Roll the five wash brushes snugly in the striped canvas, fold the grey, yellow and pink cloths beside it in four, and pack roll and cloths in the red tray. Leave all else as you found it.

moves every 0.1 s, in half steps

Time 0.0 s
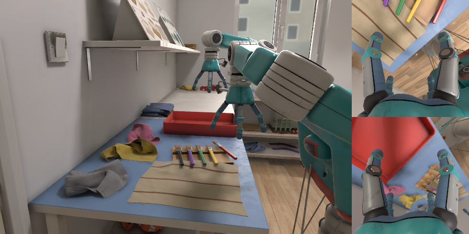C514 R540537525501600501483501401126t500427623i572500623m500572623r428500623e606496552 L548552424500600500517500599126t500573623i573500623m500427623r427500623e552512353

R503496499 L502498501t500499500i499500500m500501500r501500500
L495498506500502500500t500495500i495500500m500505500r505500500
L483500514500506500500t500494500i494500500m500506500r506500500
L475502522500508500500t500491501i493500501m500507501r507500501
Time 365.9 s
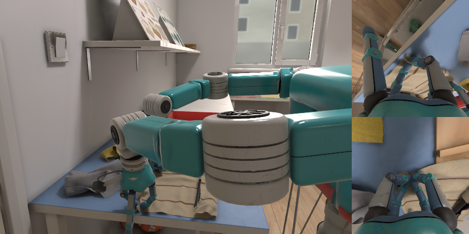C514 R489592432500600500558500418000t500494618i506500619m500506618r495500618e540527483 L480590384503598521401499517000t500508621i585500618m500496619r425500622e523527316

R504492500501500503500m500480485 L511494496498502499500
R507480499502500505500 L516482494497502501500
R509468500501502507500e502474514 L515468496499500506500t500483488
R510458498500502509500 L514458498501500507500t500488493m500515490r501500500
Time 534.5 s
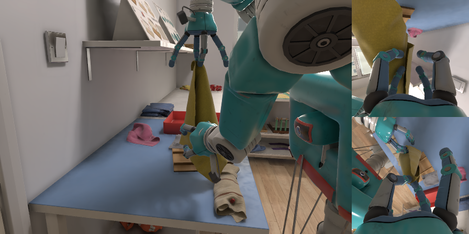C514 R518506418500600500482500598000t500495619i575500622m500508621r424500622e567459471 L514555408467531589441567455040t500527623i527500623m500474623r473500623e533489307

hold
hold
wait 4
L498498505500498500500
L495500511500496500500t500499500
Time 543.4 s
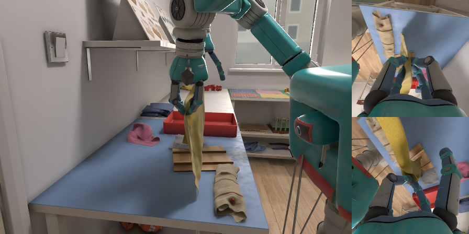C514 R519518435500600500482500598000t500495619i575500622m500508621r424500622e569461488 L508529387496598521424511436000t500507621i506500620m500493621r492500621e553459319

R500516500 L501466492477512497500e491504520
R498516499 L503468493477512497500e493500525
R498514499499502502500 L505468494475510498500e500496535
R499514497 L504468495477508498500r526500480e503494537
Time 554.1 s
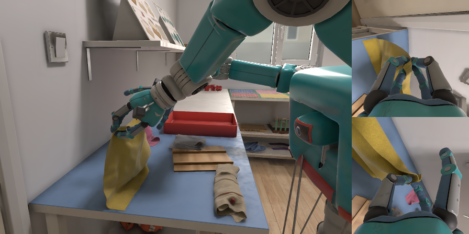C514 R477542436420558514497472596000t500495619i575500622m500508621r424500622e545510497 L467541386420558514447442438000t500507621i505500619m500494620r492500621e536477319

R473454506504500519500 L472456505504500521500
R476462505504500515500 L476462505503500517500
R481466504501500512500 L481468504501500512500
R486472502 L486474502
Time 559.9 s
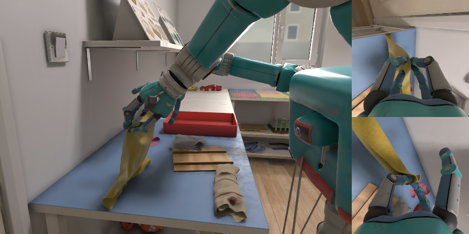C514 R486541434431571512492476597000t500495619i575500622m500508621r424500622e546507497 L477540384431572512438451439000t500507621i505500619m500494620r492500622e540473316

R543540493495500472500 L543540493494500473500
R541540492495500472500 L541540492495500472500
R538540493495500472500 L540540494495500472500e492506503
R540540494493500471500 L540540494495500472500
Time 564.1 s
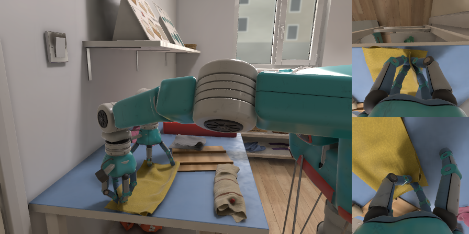C514 R481588436500600500492500600000t500495619i575500622m500508621r424500622e540531480 L468587387499600500418500443000t500507621i505500620m500494620r492500621e522516342

R501502503t500500499i510500495m500492495r489500494 Lt500497497i494500496m500507495r509500494
R501502503500504500500t500491503i517500490m500505501r488500493 L500498500t500506501i507500502m500494501r496500500
R501500503500504500500t500486504i515500490m500512502r482500488 Lt500513502i515500503m500485502r488500501
R501500503500506500500t500487505i511500492m500512503r488500491 L500498500t500509502i512500504m500488503r490500502
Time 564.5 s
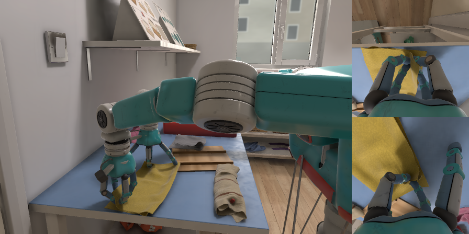C514 R481589437500600500496500600009t500488621i589500614m500510621r413500615e540532480 L467587387499600500418500443009t500512622i510500621m500490621r489500621e522516343

Rt500489502i507500494m500512502r491500493 L500498500t500513502i515500503m500484503r485500502
R502500501500504500500t500495501m500506501 Lt500505500i506500501m500494501r494500501
R502498501500504500500t500495500m500506500r497500497 Lt500507500i508500500m500492500r492500500
R502498501500504500500r498500498 L500496500t500502500i503500500m500497500r497500500
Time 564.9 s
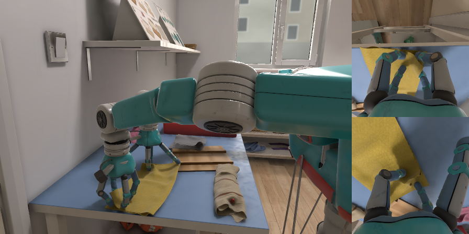C514 R481590437501600500499500600030t500478623i596500609m500521623r405500610e540532480 L467588387500600500418500443032t500523623i522500623m500477623r477500623e522516343

R502496501499504502500t500495500m500505500 Lt500506500i507500500m500493500r493500500
R501496503499504502500t500497500r497500498 L500498500t500504500i504500500m500496500r496500500
R501496503500504500500t500497500m500504500 L500498500t500507500i507500500m500493500r493500500
R501498503500504500500t500498500r498500498 L500498500t500503500i503500500m500497500r497500500
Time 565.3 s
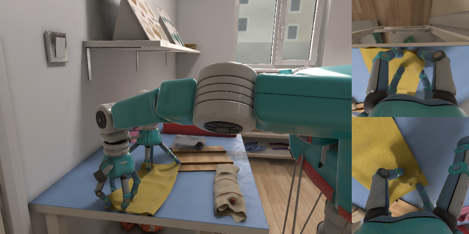C514 R481590438500600499502501600039t500474623i596500608m500526623r404500609e540532481 L467588387499600500418500443044t500529623i528500623m500472623r472500623e522517343

R502498501500504500500 Lt500507500i507500500m500493500r493500500
R502498501500504500500 L499496502t500503500i504500500m500497500r496500500
R502496501500504500500 Lt500505500i506500500m500494500r494500500
R502496501500504500500 Lt500503500
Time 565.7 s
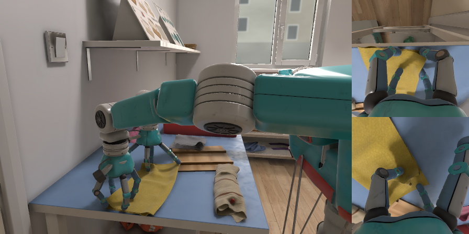C514 R481590438500600499505501600042t500472623i596500608m500528623r404500608e540532481 L466588388500600500418500443054t500534623i534500623m500466623r466500623e522517344

R501488503 L498492499
R502478501 L494486499
R500470500 L496478500501500503500
R501464498 L501470498501498507500t500499500i498500500m500502500r502500500
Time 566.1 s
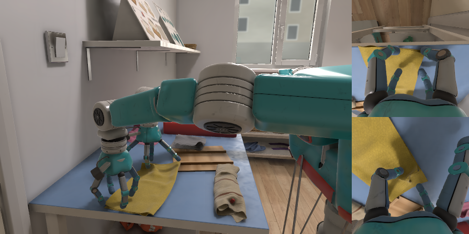C514 R481586438500600499506501600042t500472623i596500608m500528623r404500608e540531481 L465586388499600500418499443060t500536623i536500623m500463623r463500623e523516345

R505454494500500504500 L510458493500498509500t500495499i493500499m500507499r507500499
R509448489501500507500e500468511 L519446487500500509500t500496500i496500500m500504500r504500500
R510446487503500508500 L530440476501500507500t500495499i493500498m500507498r507500498
R510450483 L536442468502500505500t500488497i484500495m500516495r516500495
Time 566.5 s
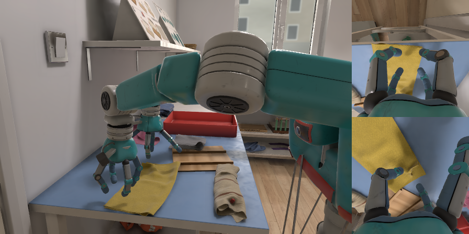C514 R482577436496600500506500600042t500472623i596500608m500528623r404500608e540525483 L469576385493600501419494442051t500532623i532500623m500468623r468500623e523505335

R508470486501500503500 L527464479t500501500i501500500m500499500r499500500
L512486492t500503501
L502498501
hold
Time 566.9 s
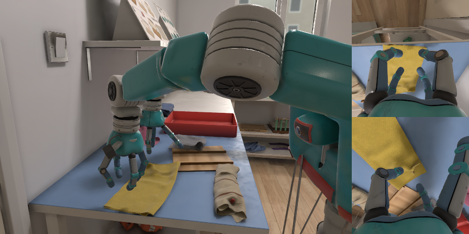C514 R483573435495600501507499600042t500472623i596500608m500528623r404500608e540523483 L472571382492600501419494442049t500532623i531500623m500469623r469500623e524500330

Rt500501500
R499504502498502499500t500505498i499500501m500494498r501500501
R496512505499504497500t500504500i501500500m500497500r500500501
R496516505500506496500t500505499i500500501m500494499
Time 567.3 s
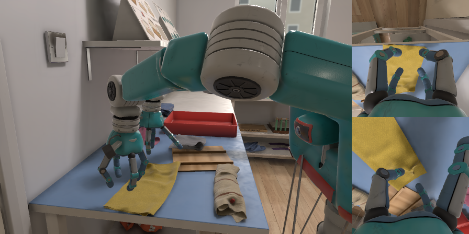C514 R482575435496600500508500600036t500476623i596500608m500525622r404500608e540524482 L472571382492600501419494442052t500532623i532500623m500467623r468500623e524500330

R497516503500506496500t500510496i495500504m500487495r504500503
R497516503499504497500t500501500i499500500m500499500r501500500
R494516504499504497500t500505499i499500501m500493498r500500499
R494514504500504496500t500498502i503500497m500503503r496500496
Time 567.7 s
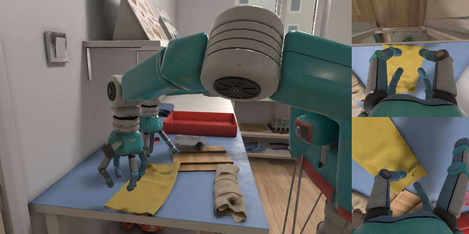C514 R481579436499600500512500599025t500481622i594500610m500519621r408500612e540526480 L472571382492600501419494442052t500532623i532500623m500467623r467500623e524500330

R496514505500504496500t500501500i501500499m500498500r496500497
R496516505499506497500t500508497i497500503m500489496r498500498 L503496499
R496516505499506497500t500503501i501500499m500498501r496500496
R497516503499504497500m500500502
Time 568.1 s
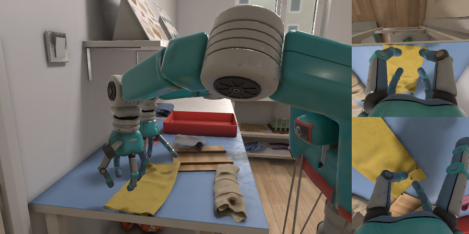C514 R480583437502600499516500599013t500486621i595500610m500513620r406500611e539528478 L472571382492600501419494442052t500532623i532500623m500467623r467500623e524500330

R497516503499504497500m500503503
R497518503t500504498i501500499m500493497r501500501
R499520502t500501501i503500497m500499501r499500500
R501518498t500506497i502500498m500492496r501500502
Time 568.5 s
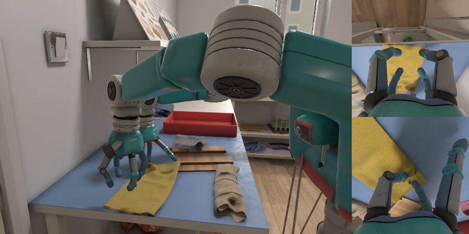C514 R479587437503600499517501598012t500487622i593500612m500512621r405500609e539530476 L472571382492600501419494442052t500532623i532500623m500467623r467500623e524500330

R503514499t500511494i499500500m500486492r505500504
R502510501t500498501i502500498m500503502r500500499
R501508503t500492503i505500496m500509504r498500498
R501504503t500489504i507500494m500513505r495500496
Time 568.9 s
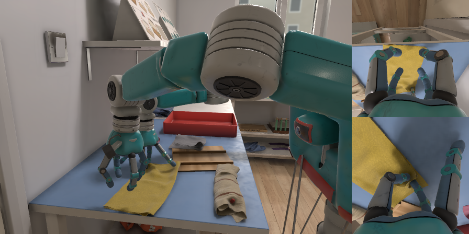C514 R479590438503600499517501598010t500488622i591500613m500511621r408500612e539532476 L472571382492600501419494442052t500532623i532500623m500467623r467500623e524500330

R503498503
R502496505i503500497m500506501
R502496505t500497500m500506500
R502496505t500497500m500506500
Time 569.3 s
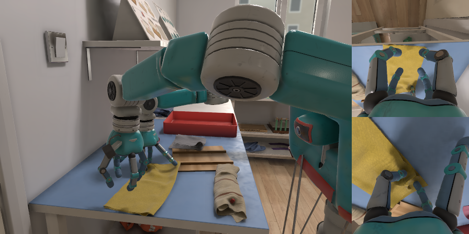C514 R479590438503600499517501598025t500481623i595500610m500519623r404500609e540532477 L472571382492600501419494442052t500532623i532500623m500467623r467500623e524500330

R502496505t500497500i502500498m500506500
R502496505t500496500i502500498
R504496506t500496500m500503500
Rt500495500m500503500
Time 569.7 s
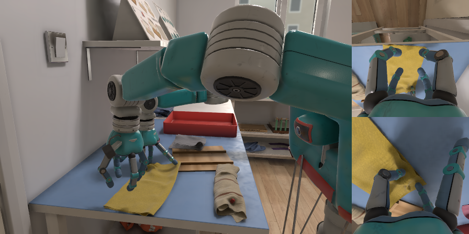C514 R479590440503600499517501598034t500477623i594500611m500524623r404500609e540532478 L472571382492600501419494442052t500532623i532500623m500467623r467500623e524500330

R502498505t500496500m500504500
R502496505t500495500m500505500
R504496506i502500498
R504496506t500496500m500505500
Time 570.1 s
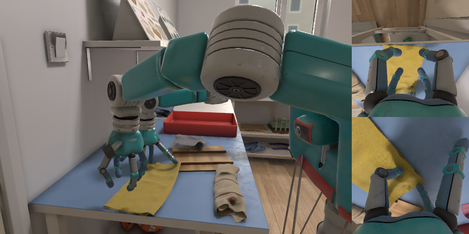C514 R479590441503600499517501598044t500471623i594500611m500528623r404500609e540532480 L472571382492600501419494442052t500532623i532500623m500467623r467500623e524500330

R502498505t500497500
Ri502500498
R502496501
R503486499
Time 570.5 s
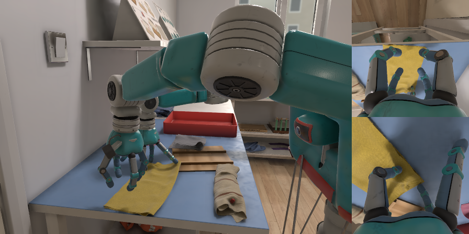C514 R479590442503600499517501598050t500468623i592500612m500532623r404500609e540532480 L472571382492600501419494442052t500532623i532500623m500467623r467500623e524500330

R503472499t500501500i504500496
R503456493501500503500t500506498i503500497m500493498r501500500
R505444483502500505500t500504500i504500496m500497500r500500499
R509438469502500505500t500504500m500496500r500500499e496464494
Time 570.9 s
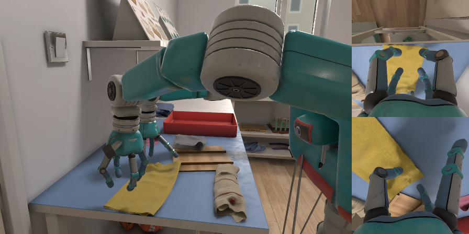C514 R480582440501600499517500598043t500472622i592500612m500528622r405500609e540529481 L472571382492600501419494442052t500532623i532500623m500467623r467500623e524500330

R513442462t500503500i504500497m500496500r499500500
R510464472t500511496i502500498m500484494r501500501
R506486487t500503499i504500497m500497499r499500500
Rt500497501m500503501
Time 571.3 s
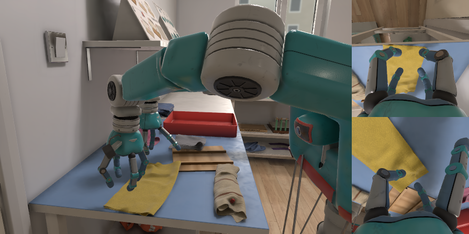C514 R481575434500600500517500598026t500480621i594500610m500519620r404500609e539524479 L472571382492600501419494442052t500532623i532500623m500467623r467500623e524500330

hold
R501498498t500496502m500505503 L503496497t500499500
R504498486500502500500 L511490481m500501500r501500500
R507500470m500500501 L518484464499500497500m500500501r500500501e508478466
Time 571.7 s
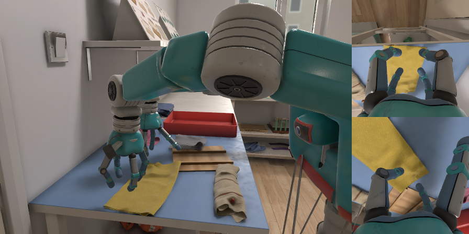C514 R481575433500600500518500598040t500473623i596500609m500527623r403500608e539524478 L473571381492600501419494442051t500532623i532500623m500467623r468500623e525499328

R508500462500504500500t500501500m500499500 L527480455500500496500t500496499i494500499m500505499r505500499e512472457
R508500462t500502499m500497499 L534482458500500496500t500499500i498500500m500502500r502500500
R509502465499504502500t500501500m500499500 L537484462t500496499i495500499m500506499r506500499
R508502462499504502500t500501499m500498499 L539486462499500497500t500501500i501500500m500500501r500500501
